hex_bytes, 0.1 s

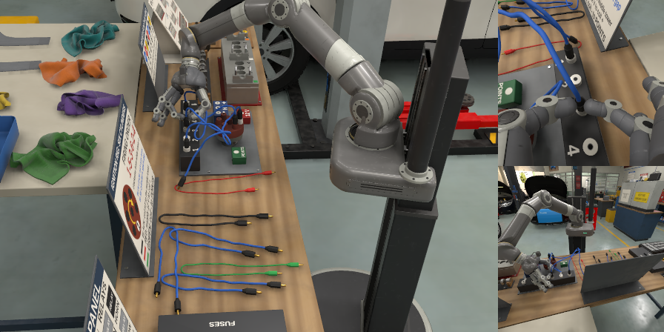R -172 1062 1678, -4 68 -73, -98 12 16, 9, tips 0 -18 158, 30 94 176, 0 14 161, -30 95 176. Base. Camera 1171, 2 60 80, 100 -3 0

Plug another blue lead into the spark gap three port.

7E681181A800800800FFF800800800800800800800800800800800800800800800
